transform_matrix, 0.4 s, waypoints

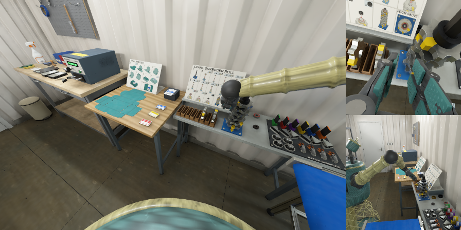R 747 -270 202, 58 -32 -75, -45 -89 2, 28. Base. Camera 134 8 615, 76 8 -64, 11 -99 0
matrix: 0.675 -0.453 0.582 0.747 -0.326 -0.891 -0.316 -0.270 0.662 0.023 -0.749 0.202; gripper: 0.028
base: 0.000 0.000 0.000

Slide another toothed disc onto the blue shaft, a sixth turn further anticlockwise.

matrix: 0.892 -0.390 0.228 0.831 -0.376 -0.921 -0.104 -0.241 0.251 0.007 -0.968 0.131
